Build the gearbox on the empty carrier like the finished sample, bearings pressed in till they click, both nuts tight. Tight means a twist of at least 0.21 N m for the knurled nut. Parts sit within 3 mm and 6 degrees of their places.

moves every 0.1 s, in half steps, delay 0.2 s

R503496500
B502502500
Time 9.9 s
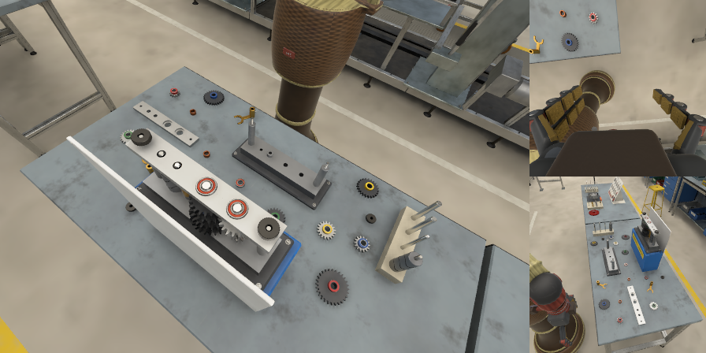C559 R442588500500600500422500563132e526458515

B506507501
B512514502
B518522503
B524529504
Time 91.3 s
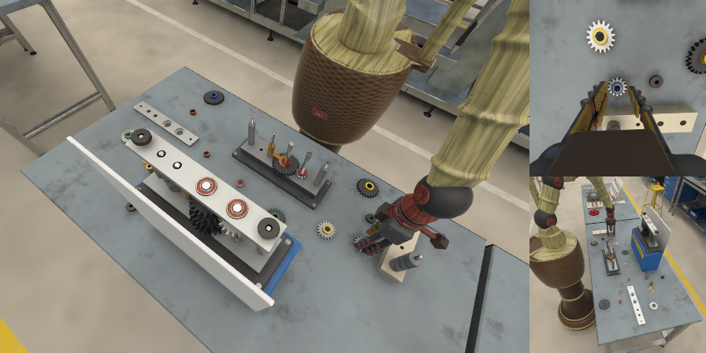C559 R588660294500600500558500581044e588501351

hold
hold
R499496504500500500460
R499496501500500500460
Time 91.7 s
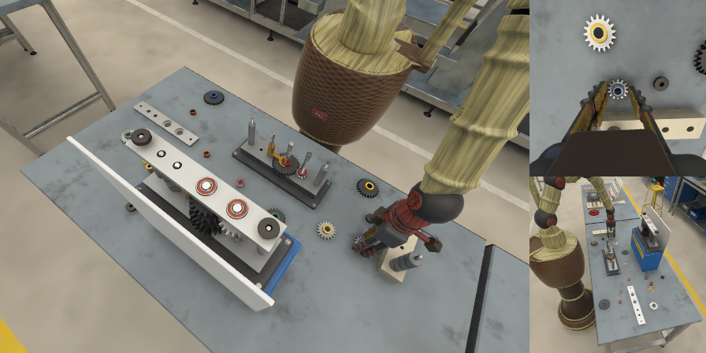C559 R588664294500600500558500581044e588505349

R499496501500500500460
R500496503
hold
R500496503499500499460
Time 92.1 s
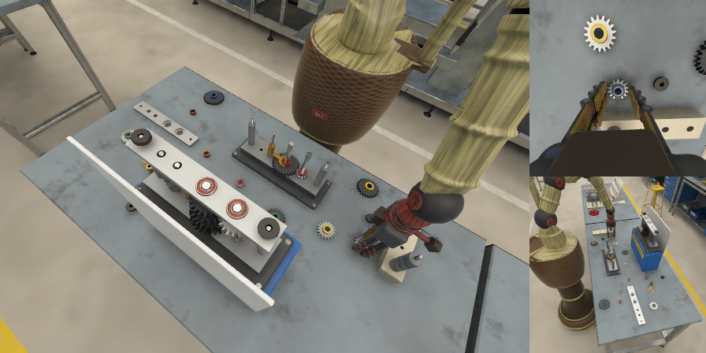C559 R588664294500600500558500581044e588505349

R500496503499500499463
hold
hold
hold
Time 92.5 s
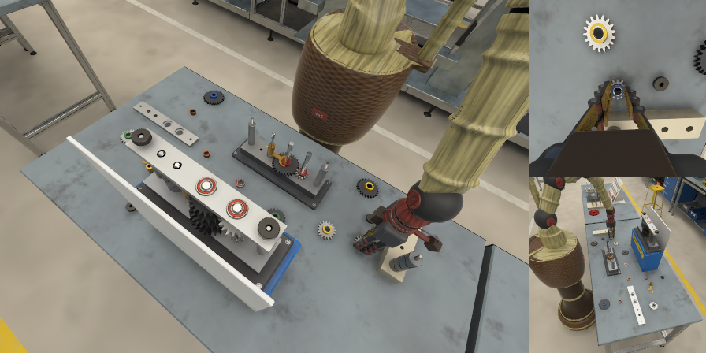C559 R588664294500600500558500581026e587504349

hold
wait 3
R499494504
hold
hold
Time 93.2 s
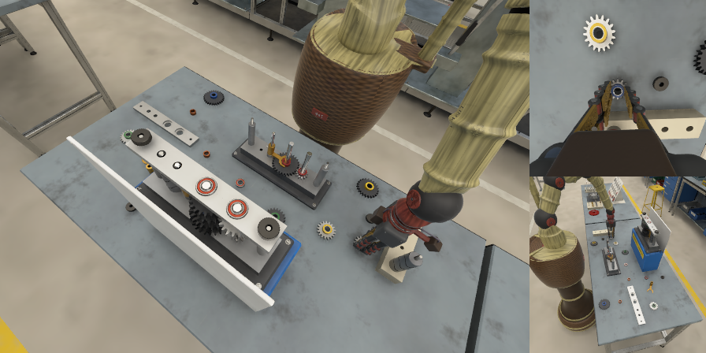C559 R588664294500600500558500581025e587504349

hold
R497472503
R493446507
R477426522
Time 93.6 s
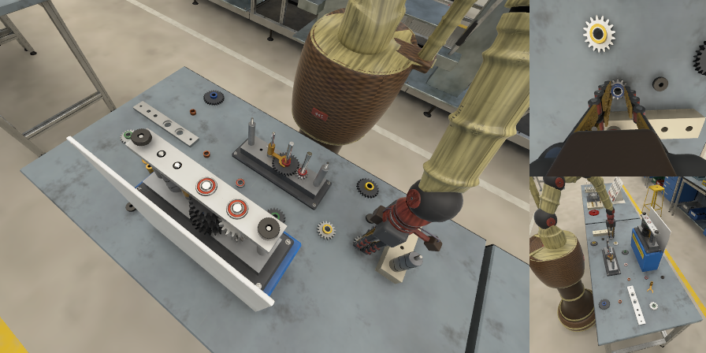C559 R588663294500600500558500581025e587504349

R461422540
R447426552
R441434557
R437444561
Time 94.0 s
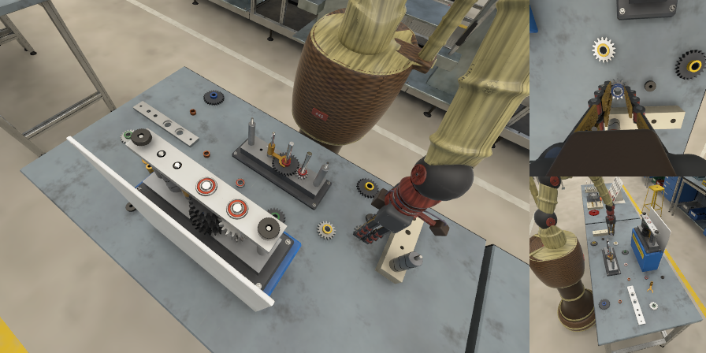C559 R582649299500600499558501581025e585493357

R434448561
R431450564
R431450564
R431450567
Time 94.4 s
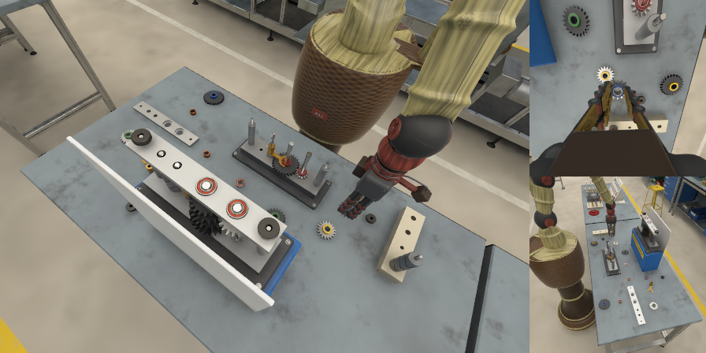C559 R569638312501600499558501581025e578482368

R431450567
R430452566
R431454564
R432458563
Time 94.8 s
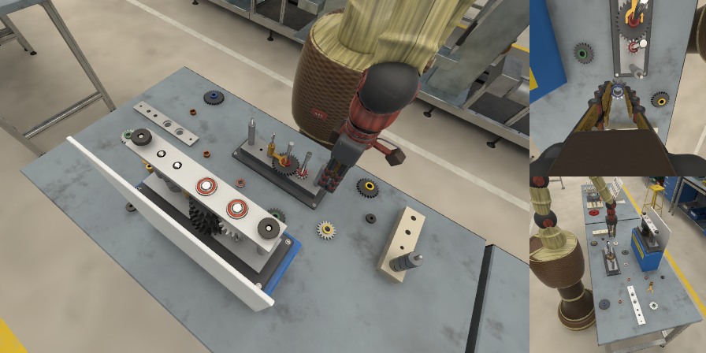C559 R554628325501600499558501581025e571472381

R435464560
R449478548
R466492534
R483498519
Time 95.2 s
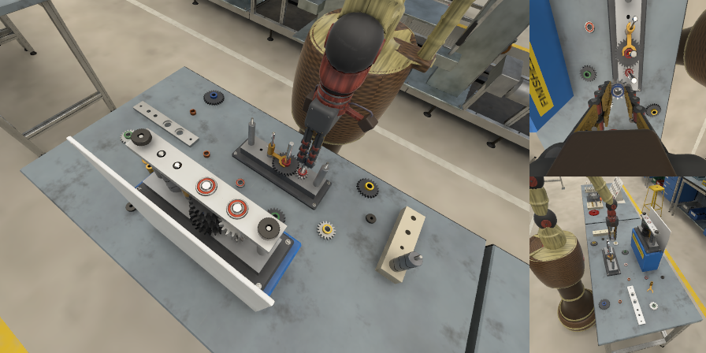C559 R540620337501600499558501581025e566466393

hold
hold
hold
R516500515
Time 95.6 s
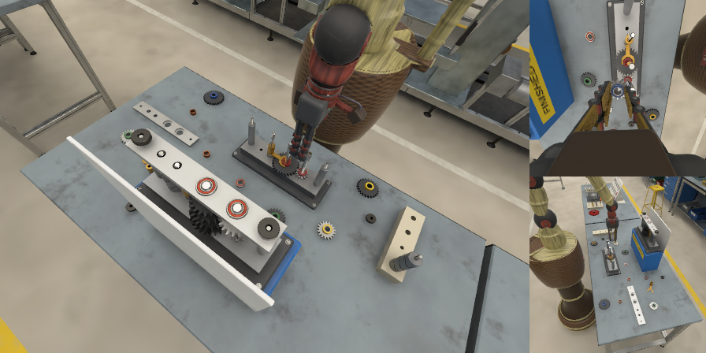C559 R537620340500600500558500581025e565465395

R534502525500500500500
R540506528
R534508522
R519512515
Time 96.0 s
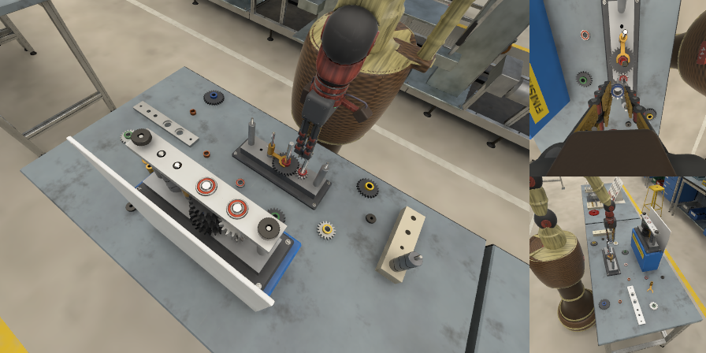C559 R542621343500600500558500581025e567465396

R507512507
R500510503
R499510501
R500508503
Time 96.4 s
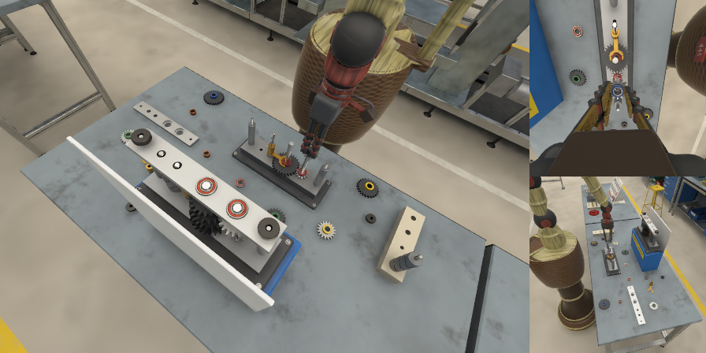C559 R545624345500600500558500581025e568465396

R502506504
R502502504
hold
hold
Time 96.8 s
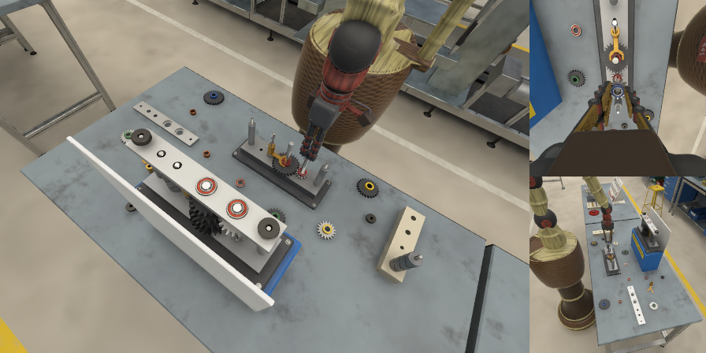C559 R545626345500600500558500581025e567467394

R497496503
R497500503
R499518501
R500540503
R501556501
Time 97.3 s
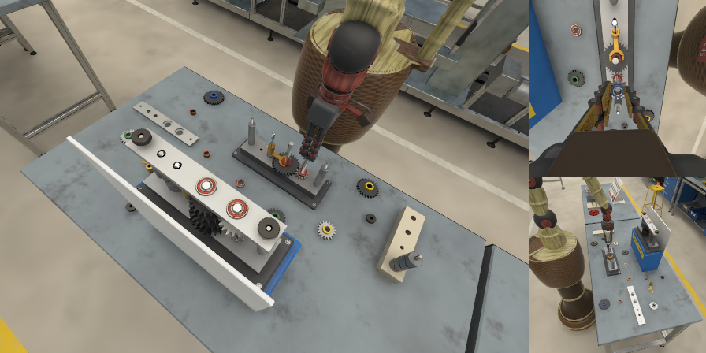C559 R545627345500600500558500581025e567467394

R500562500
R499558501
R500548503
R500532503
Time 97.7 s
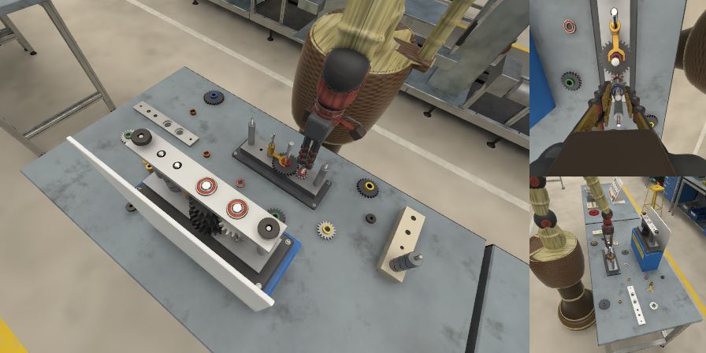C559 R545638345500600500558500581025e563474385

R500518503
R499506504
R500500503
hold
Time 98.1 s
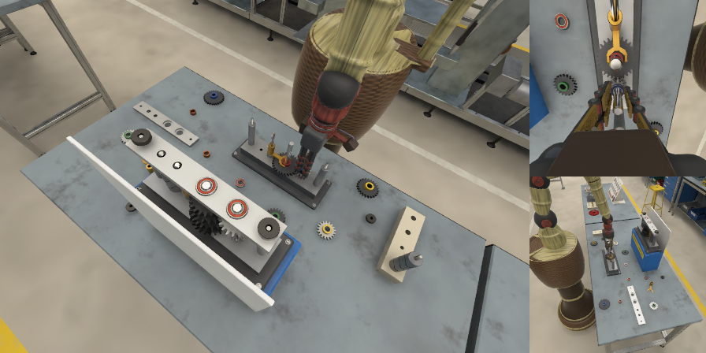C559 R545647345500600500558500581025e561480380

R500496503
R500496503500500500514
R500496503500500500512
hold
hold
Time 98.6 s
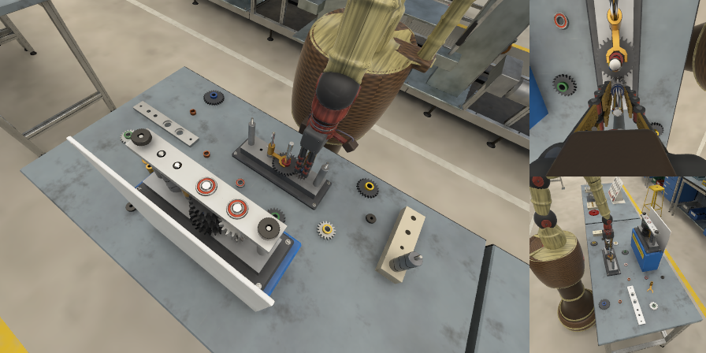C559 R545647345500600500558500581025e561480380

hold
hold
hold
hold
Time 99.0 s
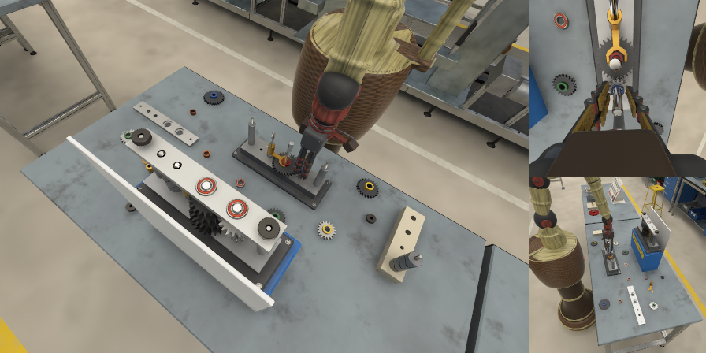C559 R545647345500600500558500581037e561480380

R497472503
R497442503
R500412503
R500398506500500500506
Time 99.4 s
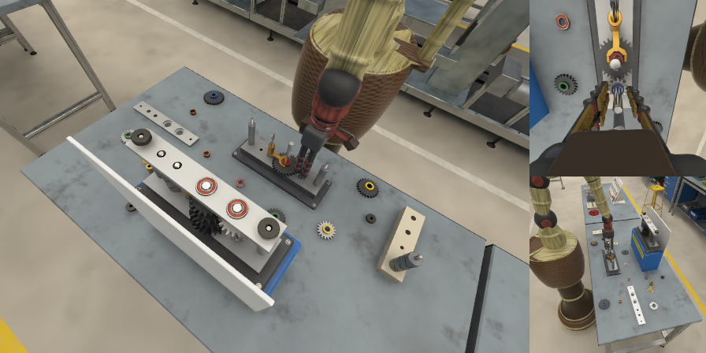C559 R545644345500600500558500581037e561479381

R495392509
R485396519
R465420541
R444448562
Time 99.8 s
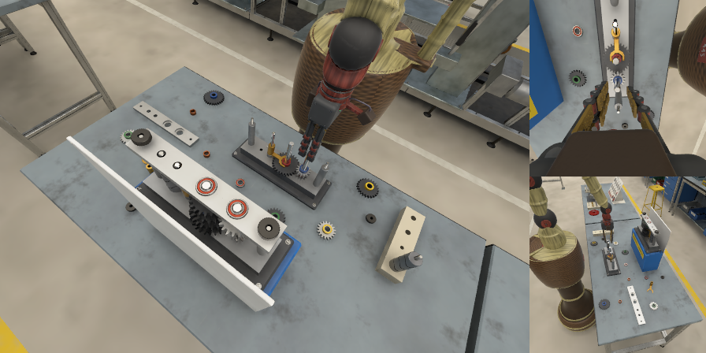C559 R545623346499600499558501582038e567466395

R433480577
R429504584
R431522586
R432528584
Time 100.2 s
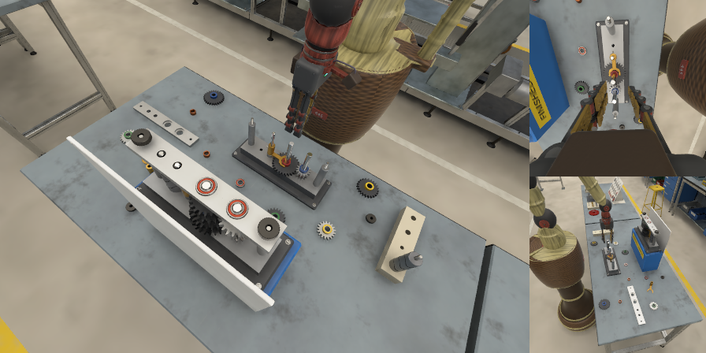C559 R533614359500600499558501582043e568459408

R432530584
R432530584
R432532584
R434534585
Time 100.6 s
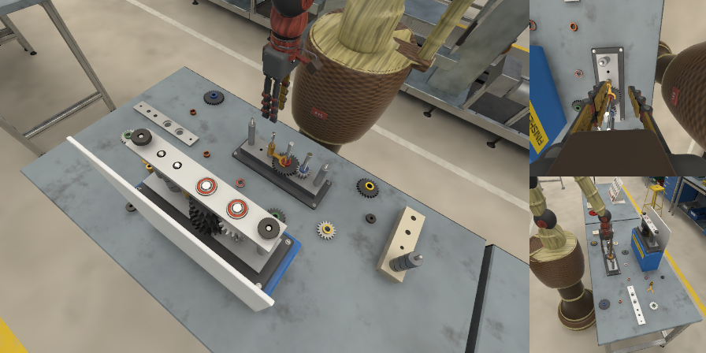C559 R518620375501600499558501582043e560461412

R432532584
R433532583
R433532583
R433532583
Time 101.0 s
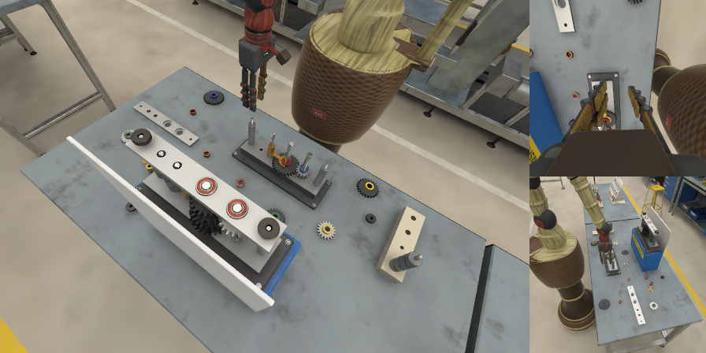C559 R504627392501600499558501581043e549465416

R433532583
R433532583
R433532583
R433532583
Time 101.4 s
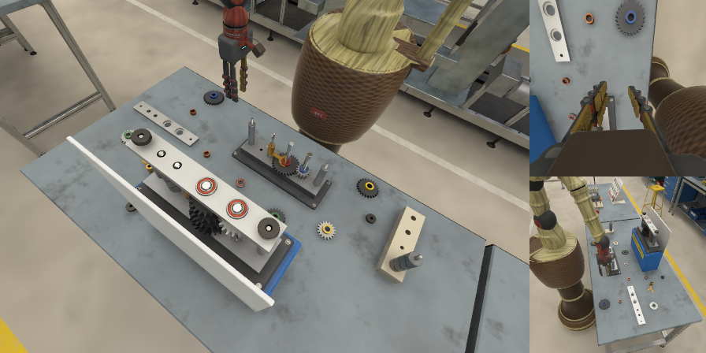C559 R489634409501600499558501581043e536471422

R435534581
R437538578
R441544574
R448550566
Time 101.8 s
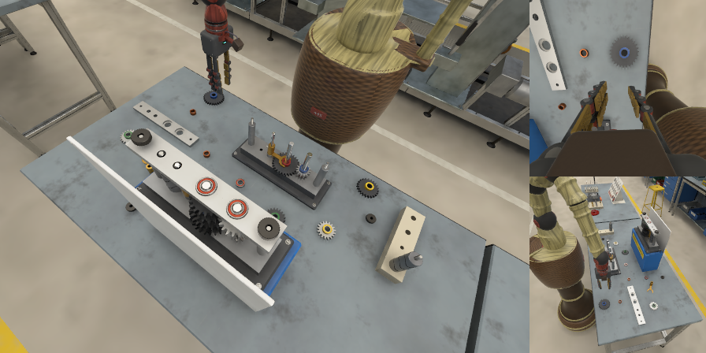C559 R475642426501600499558501582043e524479430

R464548549
R482540526
R495522512
hold
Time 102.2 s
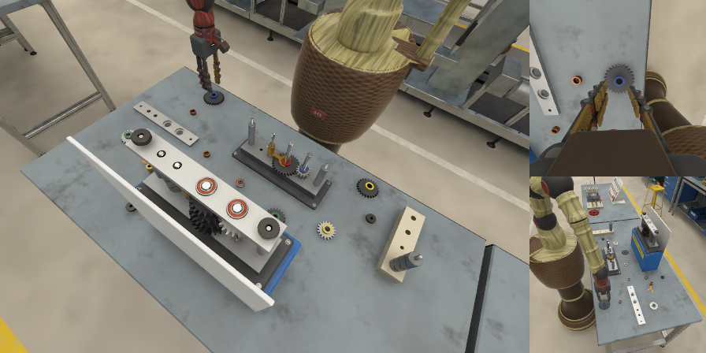C559 R465652438501600499558500582043e513489438

hold
hold
hold
hold
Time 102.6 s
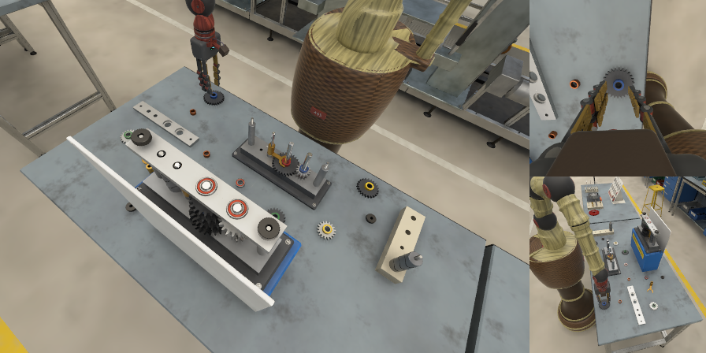C559 R464654438500600500558500581043e511491438

R501498499
hold
R504498498
hold
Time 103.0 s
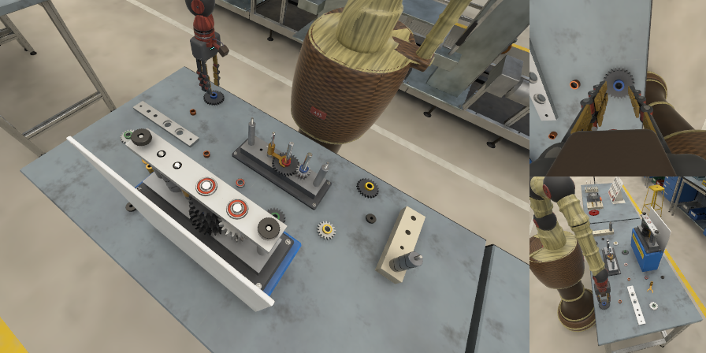C559 R464654438500600500558500581043e511491438

hold
hold
R504520504
R504542504
R506546503
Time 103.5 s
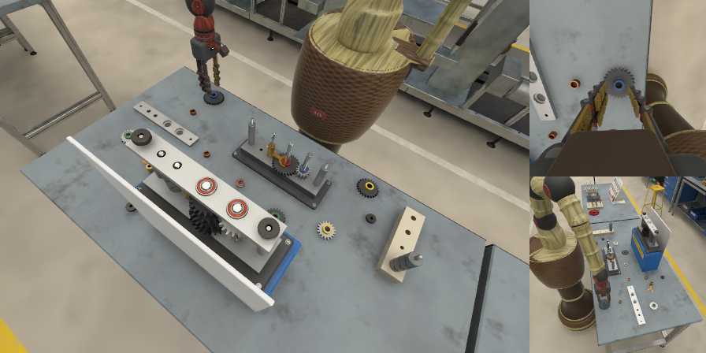C559 R464654438500600500558500581043e511491438

R501532501
R504514501
hold
hold
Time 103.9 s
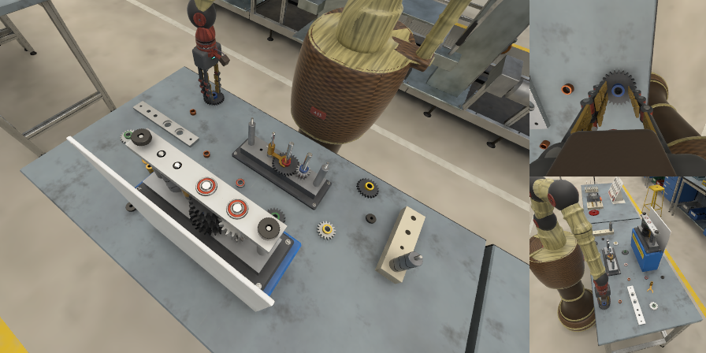C559 R464663439500600500558500581043e506498439

R503496500500498500460
R501498501500498500460
R501498501500500500460
hold
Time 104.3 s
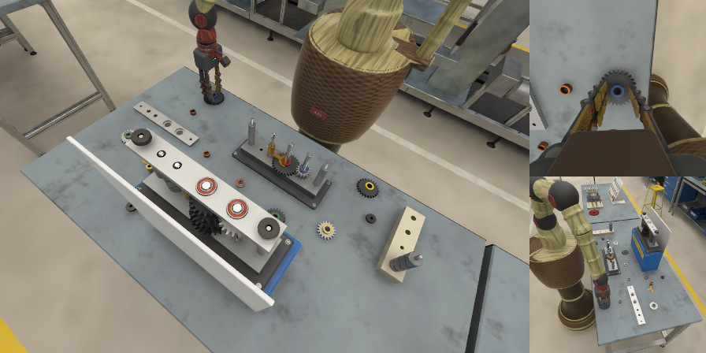C559 R465664439500600500558500582043e506498439

R503496500
R503496500500500500462
hold
hold
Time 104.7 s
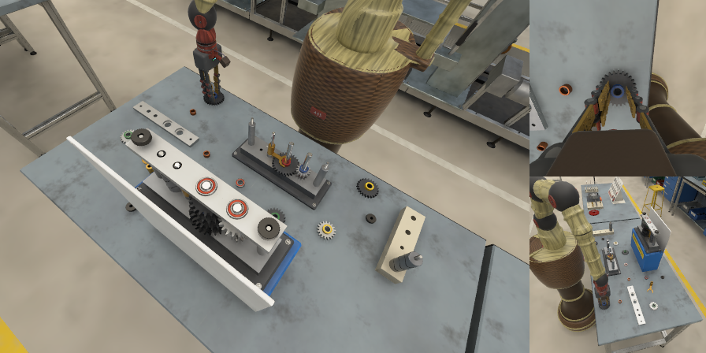C559 R465664439500600500558500582030e506498439

hold
hold
hold
hold
